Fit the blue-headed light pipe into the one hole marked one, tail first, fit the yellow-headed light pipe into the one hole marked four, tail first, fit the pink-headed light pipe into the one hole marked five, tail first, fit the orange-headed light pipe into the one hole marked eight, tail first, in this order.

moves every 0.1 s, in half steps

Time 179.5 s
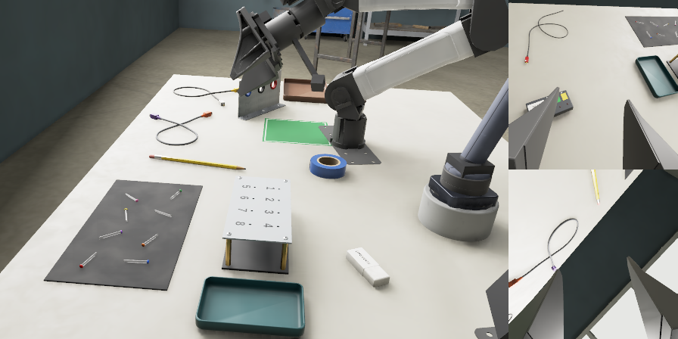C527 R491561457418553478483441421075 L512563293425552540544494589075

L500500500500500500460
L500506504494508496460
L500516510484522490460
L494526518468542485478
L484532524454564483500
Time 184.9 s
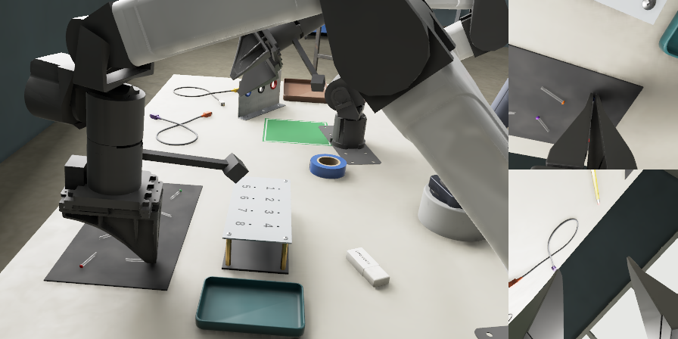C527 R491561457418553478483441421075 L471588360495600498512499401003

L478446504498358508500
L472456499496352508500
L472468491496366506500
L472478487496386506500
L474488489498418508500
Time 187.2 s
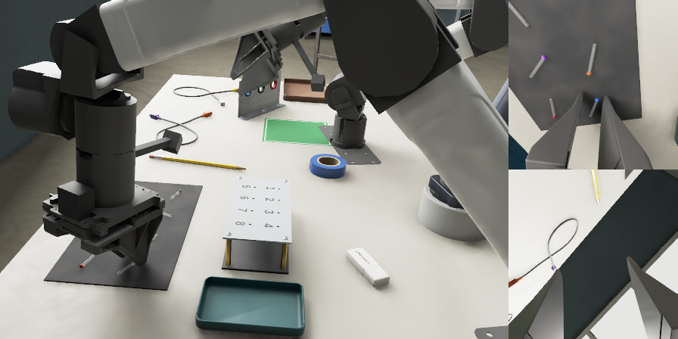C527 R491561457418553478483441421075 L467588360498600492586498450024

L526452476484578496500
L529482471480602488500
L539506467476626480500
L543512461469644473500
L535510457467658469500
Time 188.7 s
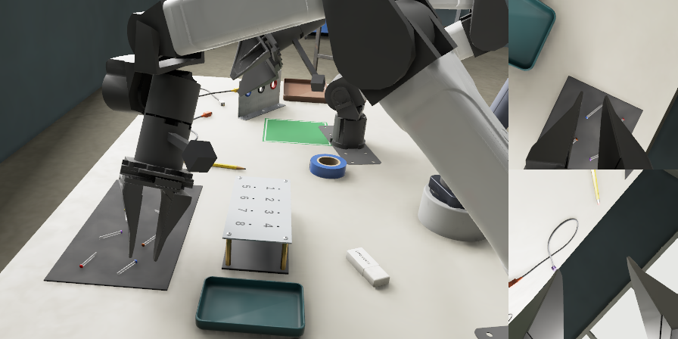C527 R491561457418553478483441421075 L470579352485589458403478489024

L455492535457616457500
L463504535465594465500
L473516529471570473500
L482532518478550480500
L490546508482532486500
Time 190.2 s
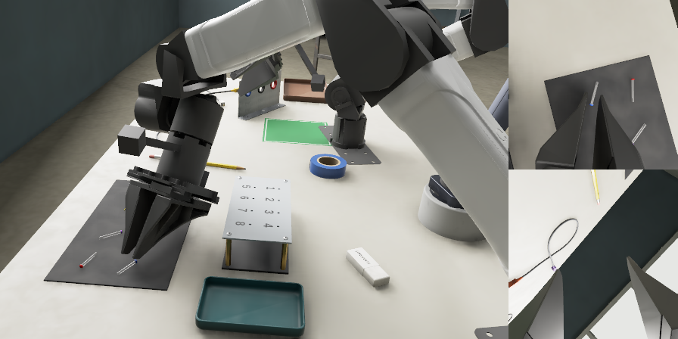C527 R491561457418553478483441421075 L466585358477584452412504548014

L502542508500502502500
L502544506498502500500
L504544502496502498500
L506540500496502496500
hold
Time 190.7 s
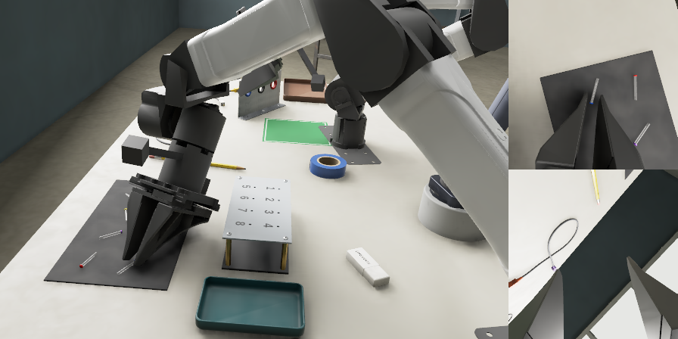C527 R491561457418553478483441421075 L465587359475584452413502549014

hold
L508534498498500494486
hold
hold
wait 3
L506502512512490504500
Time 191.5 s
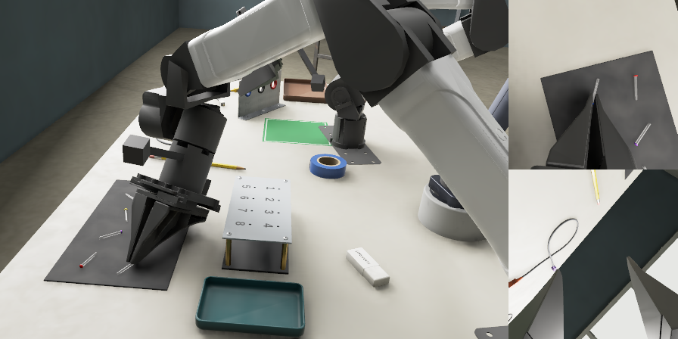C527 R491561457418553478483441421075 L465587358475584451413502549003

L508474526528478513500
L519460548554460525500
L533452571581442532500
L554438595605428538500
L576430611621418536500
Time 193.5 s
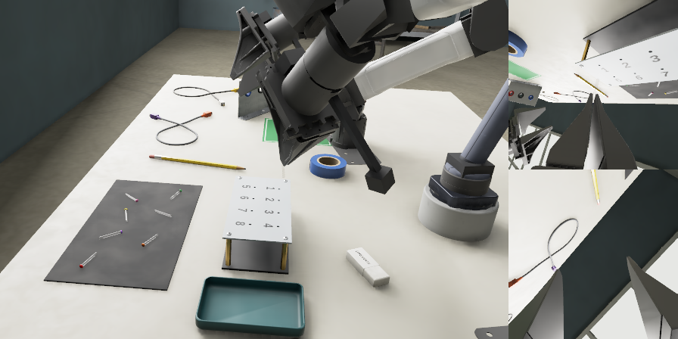C527 R491561457418553478483441421075 L510567389470575559418510444003

hold
L500506512504496496500
L496510514502492492500
L492518516500492490500
L490526518498492488500
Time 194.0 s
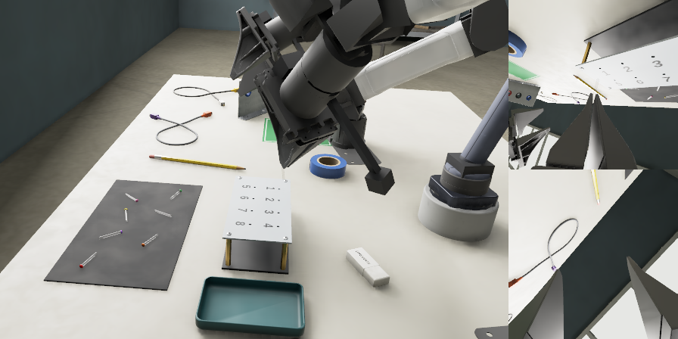C527 R491561457418553478483441421075 L510569390471576558419513442003

L488522518498494490500
L488514518
L488506516502498496500
hold
hold
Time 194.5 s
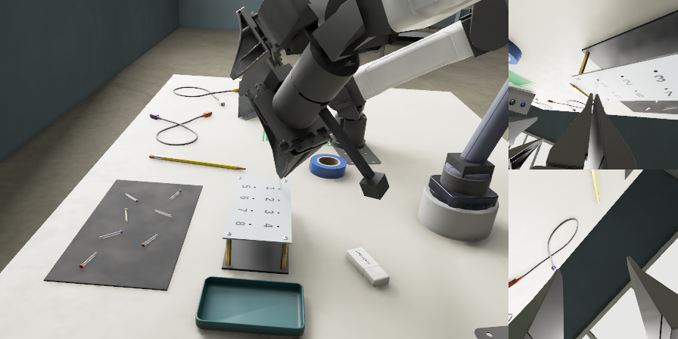C527 R491561457418553478483441421075 L509572390473579555421514441003

hold
L492496512502502502500
L492498512502504502500
L492500512502502502500
L490500512502500500500
L490500514
L488500514502498498500
L488500514502500500500
L488500514502502502500
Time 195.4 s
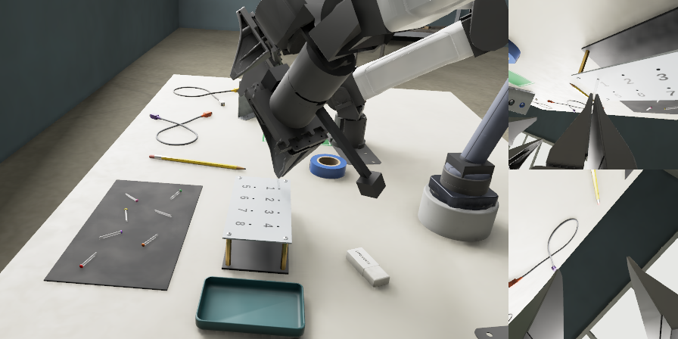C527 R491561457418553478483441421075 L509572391473579555421514441003

L490498514502502500500
L492498514504498498500
L494504510502498496500
L498508508
L502512502500500498500
L504514500498504500500
L504514498
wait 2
L482486518516504520500
L469462533533504537500
L475466526541504545500
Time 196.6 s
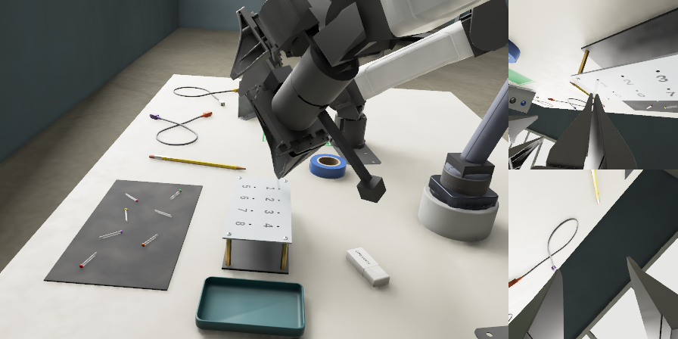C527 R491561457418553478483441421075 L509573391470576558420514441003

L484474514539504545500
L492486508533504539500
L498496502525504532500
L498502502
L498508502
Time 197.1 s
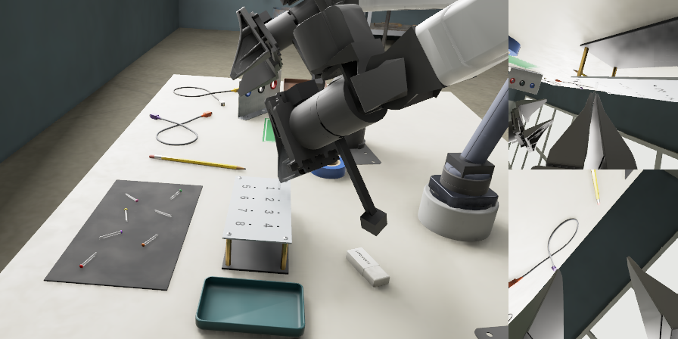C527 R491561457418553478483441421075 L509574390460562568418510444003

L500524500502502506500
L504536498496502500500
L504536496
hold
hold
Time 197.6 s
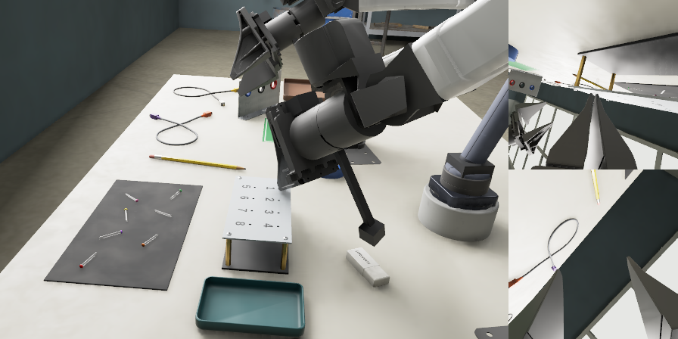C527 R491561457418553478483441421075 L509577390460561569418509444003

hold
L504518496496502500521
hold
hold
hold
hold
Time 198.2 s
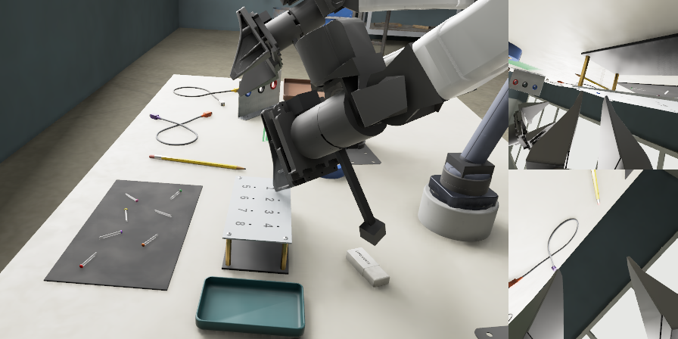C527 R491561457418553478483441421075 L510577391461560569417510445024

hold
R500490486484504490460 L500498486494498498500
R499480470466508479460 L494474478492496498500
R489464450447512463465 L473450463494488498500
R477446430435514449500 L447428441496478500500
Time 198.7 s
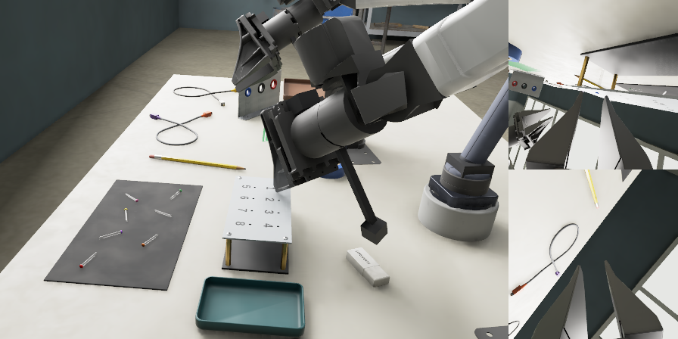C527 R491560455422557475477436427024 L510576389461562568418510444024

R456434413427516437500 L412418410500464504500
R438434399425520423500 L396426380498454504500
R424448387428524413500 L395442354496448500500
R414468376434526403500 L405454338496446498500
R411490362444532397500 L419454330496446498500
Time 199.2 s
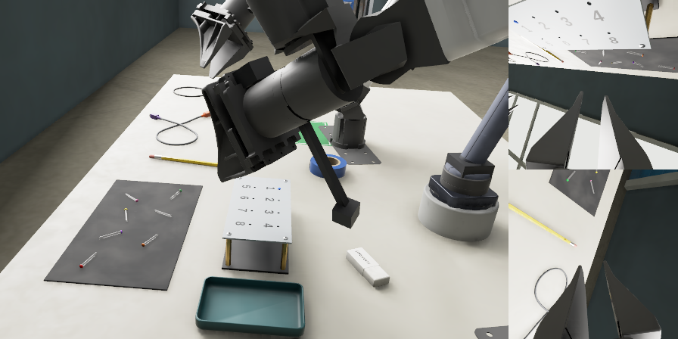C527 R479551440443569456450427453024 L492564372443560556435509425024

R411514352452534391500 L431448325498446500500
R417542340466536389500 L441440333498448502500
R429570333476536390500 L451436345500454504500
R445596329488532396500 L468444377500464506500
R463612335498528408500 L482456410500474504500
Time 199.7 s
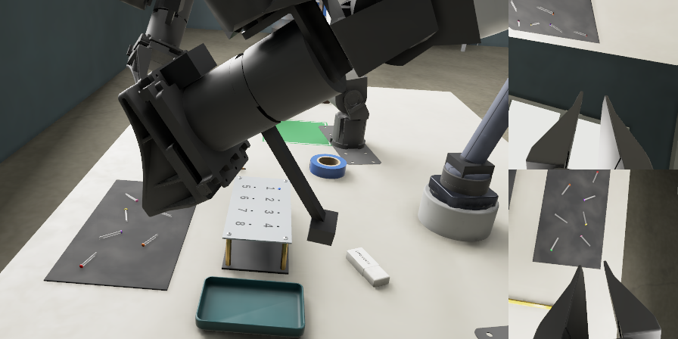C527 R460558409484581443409466477024 L476555337425560529469508405024

R479610358503520424500 L497470450
R490596386505514444500 L502480478
R493568424
R491542452500508480500
R492522474
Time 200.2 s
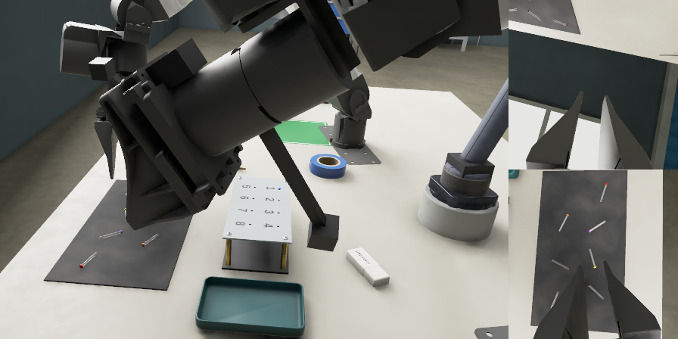C527 R456576388507584446402497482024 L476554330424560524476508403024

R492514484
hold
hold
hold
hold
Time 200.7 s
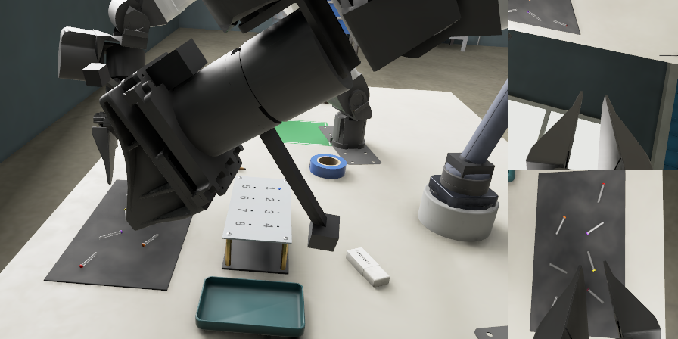C527 R456577387508584446401498484024 L476554330424560524476508403024

R508518496500490498489
R518530500502480498500
R518540500504474498500
R514544498504472500500
R504544492502476502500
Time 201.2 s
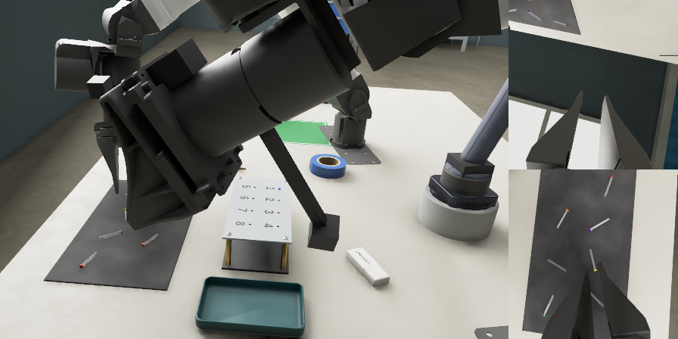C527 R457581388512584448403499476013 L476554330424560524476508403024

R496542490500480504500
R502546494500486502500
R512552498502490496500
R518550502
R518546502502496494500
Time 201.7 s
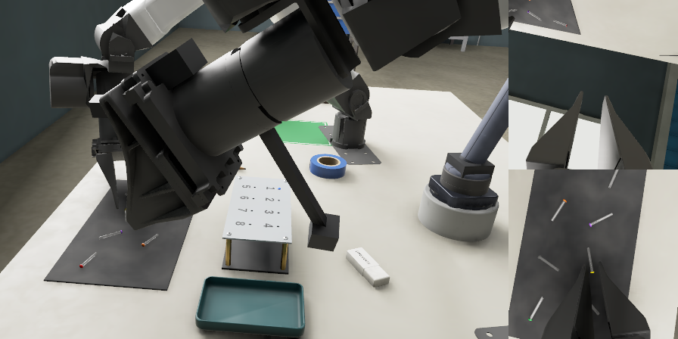C527 R457587387515585449405498470013 L476554330424560524476508403024

hold
hold
hold
R512530500502496496487
hold
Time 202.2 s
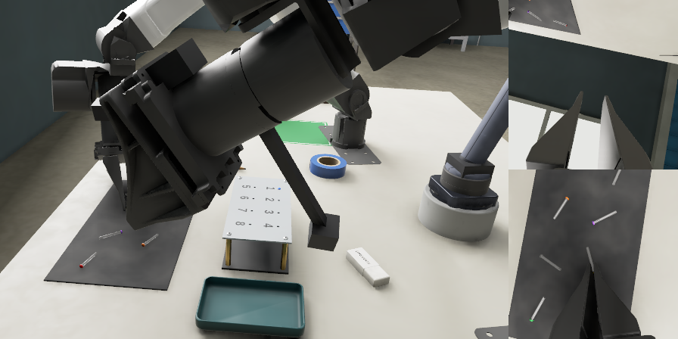C527 R458587388516584449405499470003 L476554330424560524476508403024

hold
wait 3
R506494500502490508500
R506460498500478520500
R516444490499460538500
R530434479497440556500
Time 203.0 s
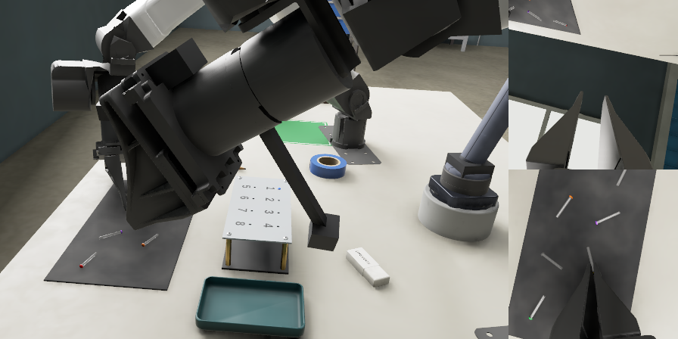C527 R458587388515585449406496465003 L476554330424560524476508403024

R551426463493416576500
R573426451490394590500
R593438446492378600500
R603452450494368604500
R603460456494364610500
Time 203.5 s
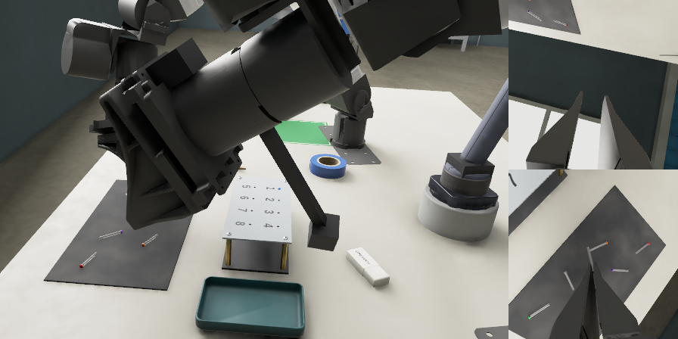C527 R472575378505587450449459424003 L476554330424560524476508403024

R595458464494362614500
R585454468492364616500
R575450471490366618500
R567446473490370616500
R564446477490378614500
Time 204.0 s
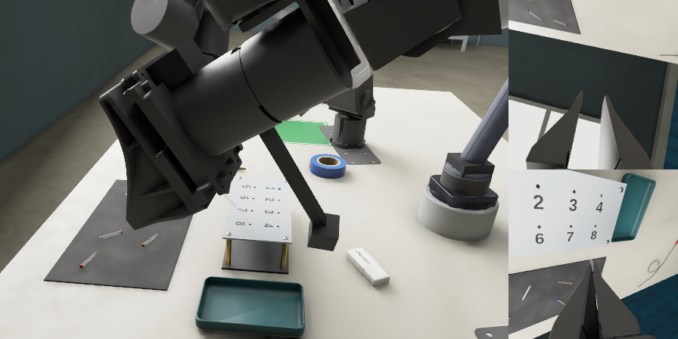C527 R492568371495584446535451420003 L476554330424560524476508403024

R560446479490390604500
R556448479488406594500
R546454477485426576500
R532466477485446560500
R518490484489464542500
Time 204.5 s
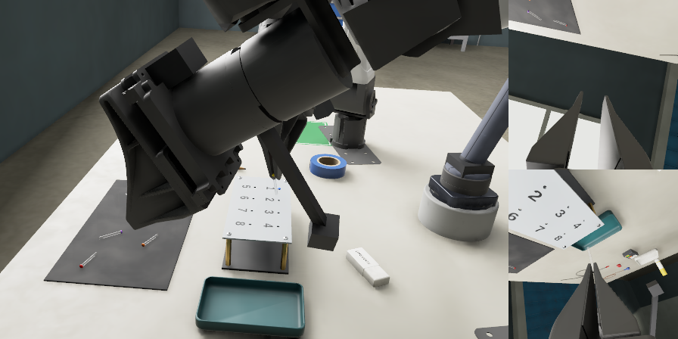C527 R507560367489575434592484466003 L476554330424560524476508403024

R506518492495478528500
R500546502502488514500
R500562510508494506500
R500554508
R500542502506498502500
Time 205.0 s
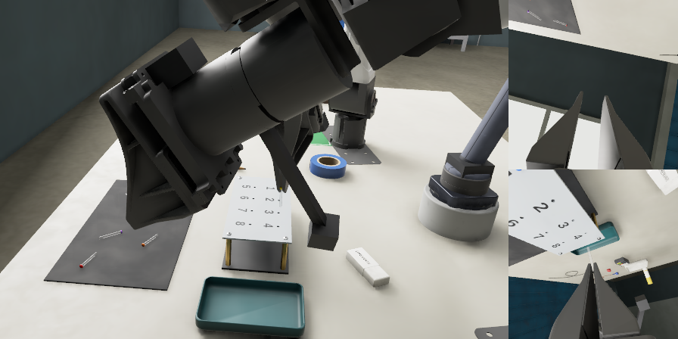C527 R509565368488574434596492474003 L476554330424560524476508403024

hold
hold
R496510488500502500500
R496508482500504496500
R494512478500506494500
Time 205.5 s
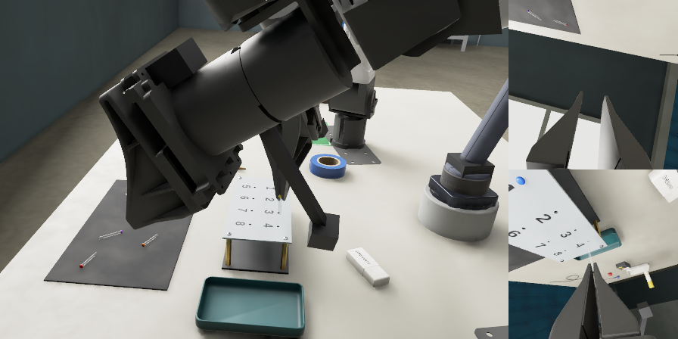C527 R509568368489575435596492474003 L476554330424560524476508403024

R494512476500506494500
hold
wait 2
R494494484
hold
R496494484498502500500
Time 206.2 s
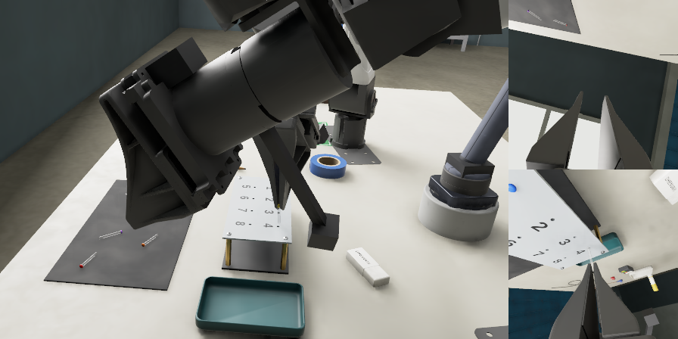C527 R508570366489576436595489471003 L476554330424560524476508403024

R496496484498504498500
R496498484
hold
R496504488
R496502486
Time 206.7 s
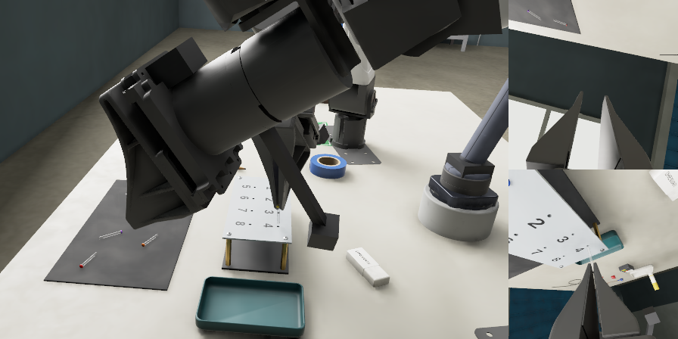C527 R508570366489576436595489471003 L476554330424560524476508403024

R496502484
R494500482498502498500
R494498480498504498500
hold
R494498484498500500500
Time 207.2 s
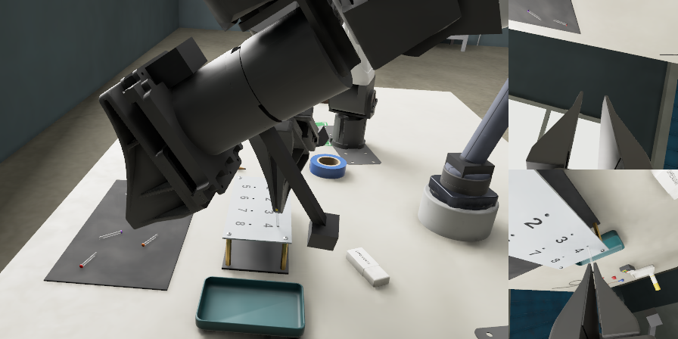C527 R508570365489576436595488470003 L476554330424560524476508403024

R494500488500498502500
R498504496
R502508504502498502500
R506512508502500500500
R506516508504502498500
R506516508504502496500
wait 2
R504502508500498502500
R502492510498494506500
R504490514
